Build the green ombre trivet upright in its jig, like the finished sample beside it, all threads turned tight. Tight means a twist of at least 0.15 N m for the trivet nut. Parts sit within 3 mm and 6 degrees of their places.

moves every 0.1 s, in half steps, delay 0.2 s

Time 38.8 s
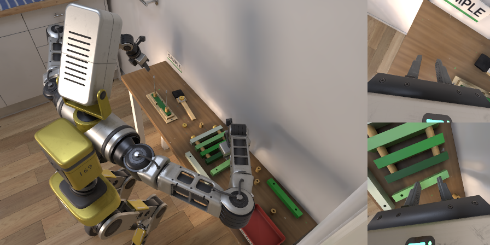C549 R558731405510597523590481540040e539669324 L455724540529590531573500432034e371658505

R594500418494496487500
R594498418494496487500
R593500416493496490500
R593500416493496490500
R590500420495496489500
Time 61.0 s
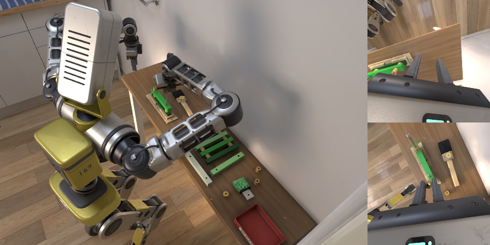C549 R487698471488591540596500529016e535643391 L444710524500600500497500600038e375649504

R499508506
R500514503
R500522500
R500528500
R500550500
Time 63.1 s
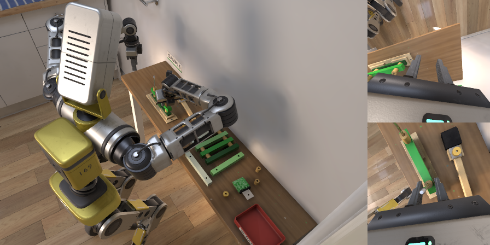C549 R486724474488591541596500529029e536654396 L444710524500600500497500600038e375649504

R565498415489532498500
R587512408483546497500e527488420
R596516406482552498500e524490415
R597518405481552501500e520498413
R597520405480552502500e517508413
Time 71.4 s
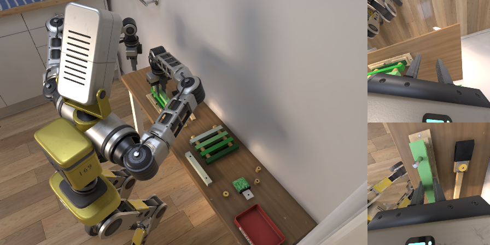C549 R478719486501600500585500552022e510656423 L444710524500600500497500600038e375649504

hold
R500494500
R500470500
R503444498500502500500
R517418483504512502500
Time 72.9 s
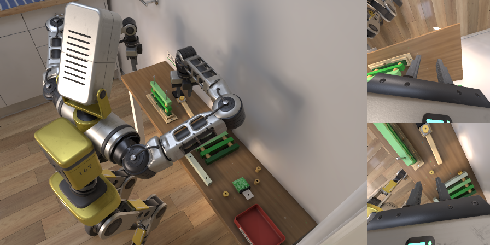C549 R510696454498599516599500510034e540643379 L444710524500600500497500600038e375649504

R583528416507528500500
R583530416509528499500
R583532416509530499500
R583534416509530499500
R581536417508528497500
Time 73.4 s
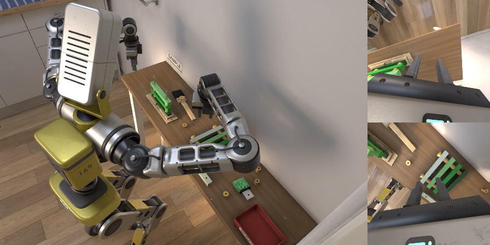C549 R529703433503597523599500487034e544650354 L444710524500600500497500600038e375649504

R581536417508528497500
R584538417508528497500
R584540417508528497500
R581542417507528495500
R579544418508528494500
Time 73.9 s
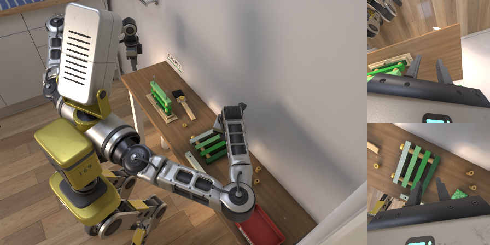C549 R554714409512595530591501459034e537666321 L444710524500600500497500600038e375649504

R580548420508528494500
R577552422507528495500
R573554427505528494500
R558550440505524494500e473516475
R541540457504516495500e482514485
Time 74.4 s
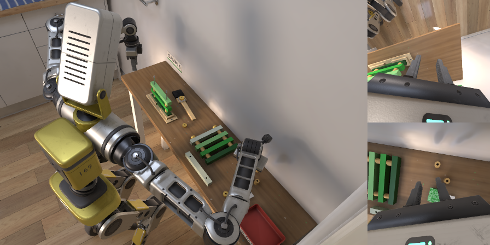C549 R574727388524592531578500437034e526673307 L444710524500600500497500600038e375649504

R522520480503508498500
R508506494
hold
hold
hold
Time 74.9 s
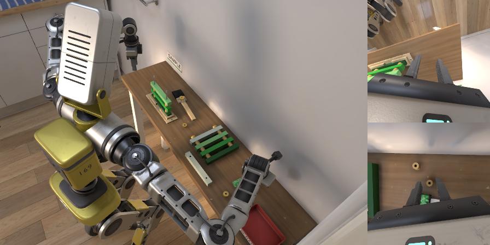C549 R580732382529591531573500432034e524675305 L444710524500600500497500600038e375649504

hold
hold
R498498501
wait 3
R500512500
R500524500
R503530500
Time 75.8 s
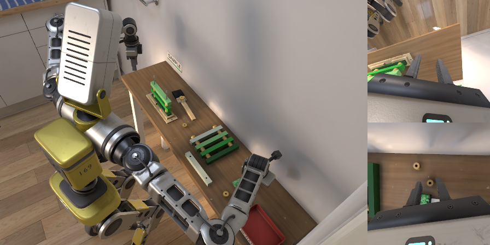C549 R580733382529591531573500432034e524675305 L444710524500600500497500600038e375649504

R503530500499502498500
R500524500
R497518500500500500500
R499512498
R500508500500500500466
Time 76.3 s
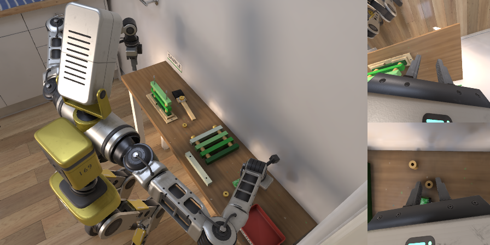C549 R580739382529591531572500431034e525674306 L444710524500600500497500600038e375649504

hold
hold
hold
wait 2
R500496500
R493478507500498500500
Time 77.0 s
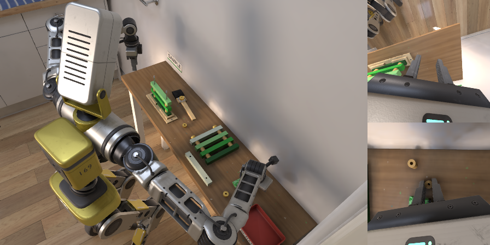C549 R580740382529591531573500431017e525674307 L444710524500600500497500600038e375649504

R482460520500496500500
R458452544500490500500
R435454567500486500500
R424456580500484500500
R421456582500482500500
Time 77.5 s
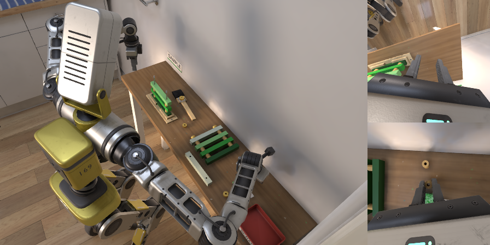C549 R571731391528590532577500436017e527673308 L444710524500600500497500600038e375649504

R421456582501482502500
R421458582501484502500
R421458582498484501500e541462566
R419458583500482500500e541452576
R422456584500482500500e538452586
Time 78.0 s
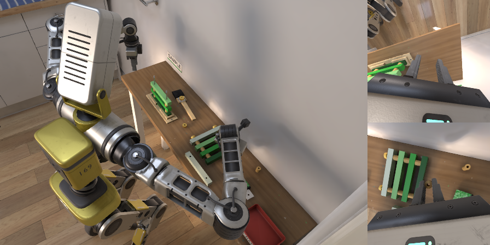C549 R550720413522591536586500448017e537667321 L444710524500600500497500600038e375649504

R421458582501484502500e531454590
R420458580501484502500
R421456582500482500500
R419458583500482500500
R419460583500484500500e498452606
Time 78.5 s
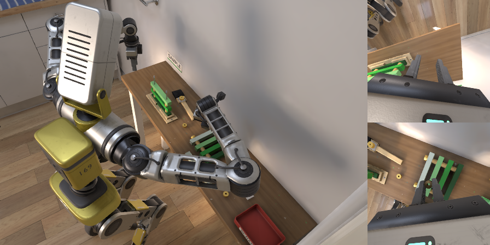C549 R529708435516591539593500462017e544654346 L444710524500600500497500600038e375649504

R419464583501484502500e488454606
R419464583501482502500
R419468583501482502500
R417470584502484499500
R417474587502484499500
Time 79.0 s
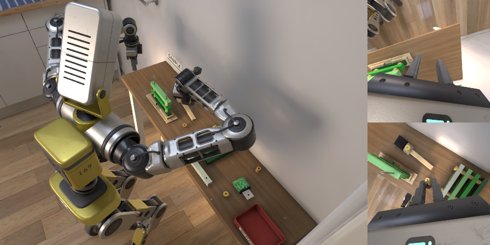C549 R508698457509591540597500477017e541643374 L444710524500600500497500600038e375649504

R416478586500482500500e450480596
R416486586501482502500
R416492586503484500500
R416504586503484500500
R421516582500484500500
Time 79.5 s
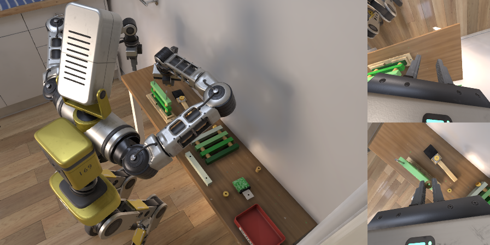C549 R485694480503591542600500492017e528640400 L444710524500600500497500600038e375649504

R436524566500486500500
R456526545503490500500
R482518523
R496508508500498500500
hold
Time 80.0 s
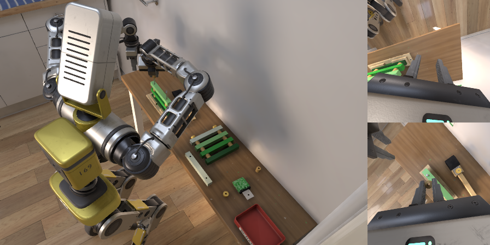C549 R471699495499591542600500503017e516645415 L444710524500600500497500600038e375649504

R500500500500500500500
R501500502
R500500514
R499502527
R500504524
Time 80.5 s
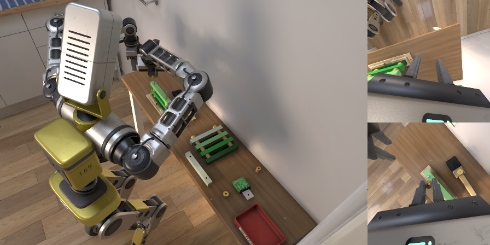C549 R471699496499591542600500503017e515645416 L444710524500600500497500600038e375649504

R500504514
R500508507
R500514503
R500522500
R502528499
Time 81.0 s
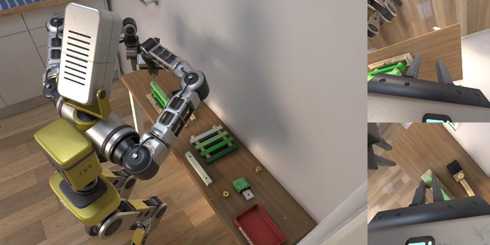C549 R470701500499591542600500503017e513647418 L444710524500600500497500600038e375649504

R500546500
R500562500
R499552498
R500530500
R500512500
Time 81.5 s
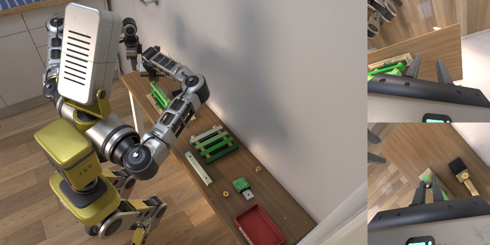C549 R471713500499591542600500503017e514652419 L444710524500600500497500600038e375649504

R500504500
hold
hold
R500504500500500500512
hold
hold
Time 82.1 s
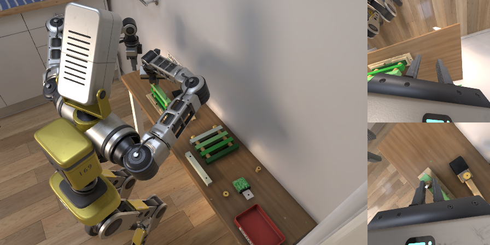C549 R470714500499591542600500503019e514653419 L444710524500600500497500600038e375649504

hold
R501494487
R501484463e518476480
R512462443500504500505e531458461
R531436437502510499500
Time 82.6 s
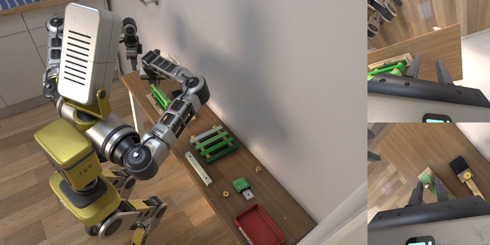C549 R470713498499591542600500503029e516651418 L444710524500600500497500600038e375649504

R551424437503516500500
R566426437503518500500
R578446433503518500500
R588472427503516500500
R593496423503516500500
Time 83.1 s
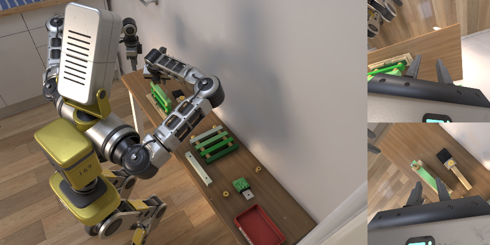C549 R482697481504589545600500492034e528640400 L444710524500600500497500600038e375649504

R594510422502518499500e551506401
R594518422503518498500e543510397
R593520423503518498500
R593526423502518499500
R594528425502518499500
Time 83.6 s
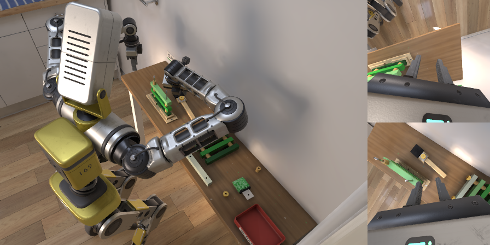C549 R506698461511588547597500476034e541643373 L444710524500600500497500600038e375649504

R591532424502516499500
R591532424502516499500e506542393
R591532424503518498500e496540396
R591532424503518498500e487544402
R589534425503518498500e481546406
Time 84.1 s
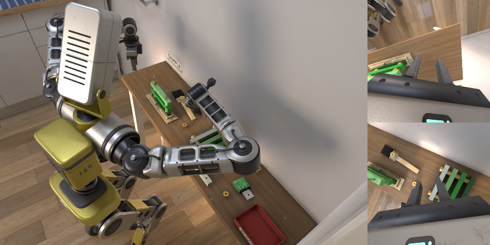C549 R531705441519586546592500461034e544654344 L444710524500600500497500600038e375649504

R589536425502518499500
R589536425502516499500
R591538424503516498500
R591540424503518498500
R589540425502518496500
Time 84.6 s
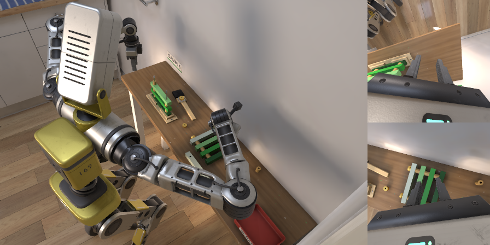C549 R555715421527585545585501448034e537666322 L444710524500600500497500600038e375649504

R588542427502518496500
R586546428503518498500
R574546439502516499500
R554542455500512497500
R532530475500508497500
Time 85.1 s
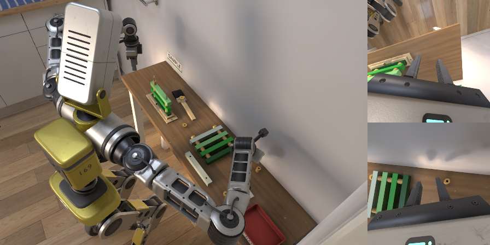C549 R578726401536583543576501435034e530672311 L444710524500600500497500600038e375649504

R512514489
hold
R498500501
hold
R501506502
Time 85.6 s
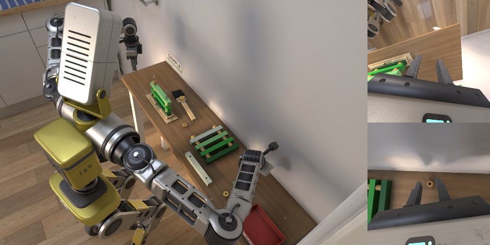C549 R584732396539582541572500431034e529672311 L444710524500600500497500600038e375649504

R501516502
R501524502
R501528502
R500528500
R500522500
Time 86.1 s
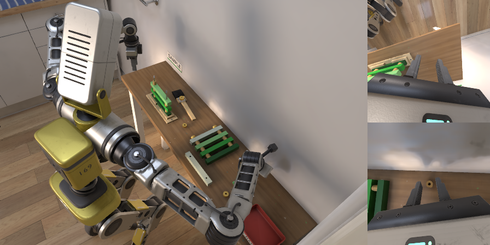C549 R584736397539582541572500431034e530672312 L444710524500600500497500600038e375649504

R500514500
R500508500
R500504500500500500466
R500502500
hold
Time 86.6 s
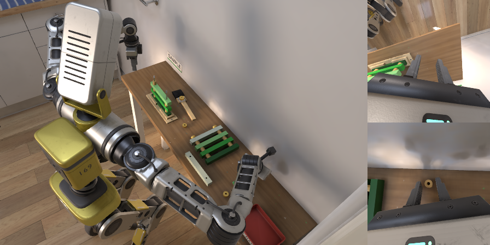C549 R584740397539582541572500431034e531672313 L444710524500600500497500600038e375649504

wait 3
R495490503500498500500
R487472509500494500500
R468458527500486500500
R438458551500474500500
R416460568500466500500
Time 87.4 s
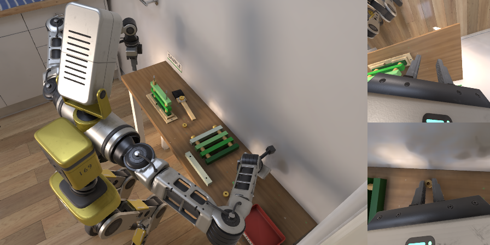C549 R582736398538582542574500433017e531672312 L444710524500600500497500600038e375649504

R408462574500462500500
R407464572501462502500
R407464572500464503500
R407464572500464500500e529478545 Le500500500
R407464572500464500500e531472554
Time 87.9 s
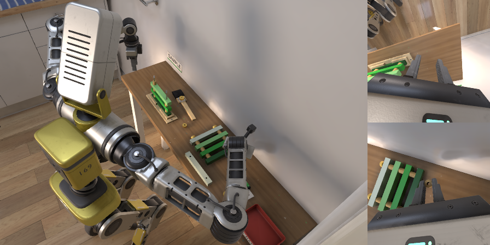C549 R562727414525582551590500457017e534671316 L444710524500600500497500600038e375649504

R408462571501464502500e530468560
R406464571501462502500e529468565
R407464572500462500500e528470575
R408464571500464500500e524470583
R407464570500464500500e519468587
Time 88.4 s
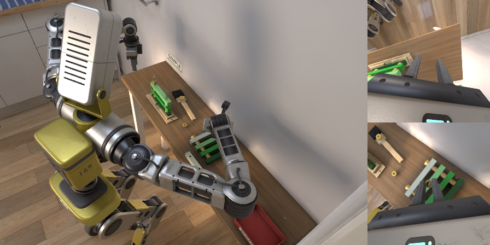C549 R535716435504582556600500492017e543662335 L444710524500600500497500600038e375649504

R407462570501464502500e511464590
R407464570501464502500
R407464570500464500500
R408464567500462500500
R408464567501464502500
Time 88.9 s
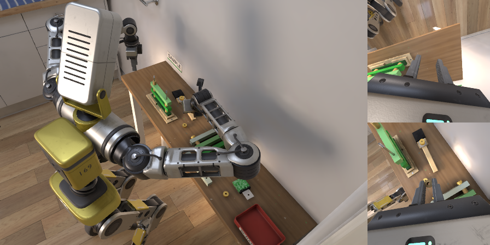C549 R513707452488583555598500522017e546655355 L444710524500600500497500600038e375649504

R420468560503468500500
R437476546503476500500e481486567
R461484527500484500500
R484492511
hold
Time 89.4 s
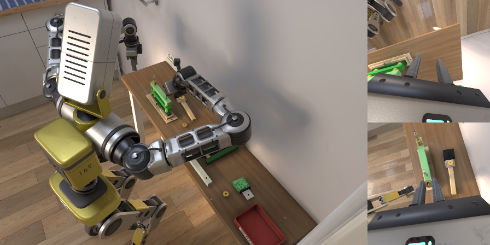C549 R491699468472583549587500550017e542650379 L444710524500600500497500600038e375649504

hold
hold
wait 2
R502502499
hold
hold
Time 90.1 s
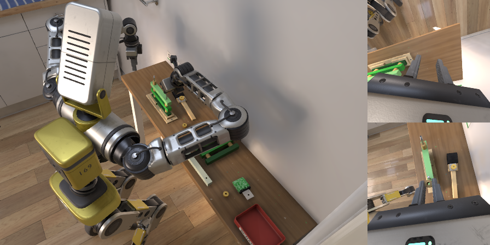C549 R488698469471583548585500552017e541649381 L444710524500600500497500600038e375649504

hold
R492498513
R486498525
R486502525
R491504516
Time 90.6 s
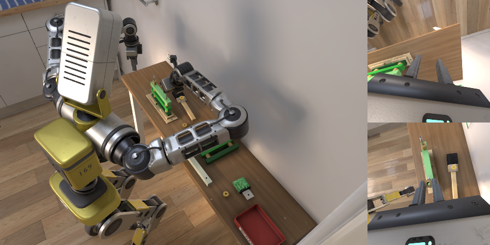C549 R488698471471583548585500552017e541649382 L444710524500600500497500600038e375649504

R496510505503500500500
R498514501
R500520500
R500528500
R502548499
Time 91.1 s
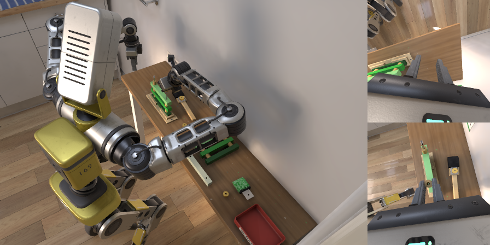C549 R486701474470582549585500552017e540650386 L444710524500600500497500600038e375649504

R500560500
R500550500
R500530500
R500512500
R500504500
